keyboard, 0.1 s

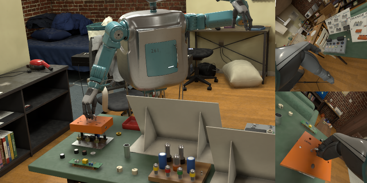R -267 670 1713, 0 100 0, -52 0 -85, 0, tips 15 43 123, 24 52 125, 7 52 124. L 515 315 1959, 0 100 0, -41 0 91, 96, tips 15 12 123, 21 -106 124, 4 -106 125. Base. Camera 807, -2 31 95, 100 6 0

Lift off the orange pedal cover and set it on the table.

R> d4 w16 q9
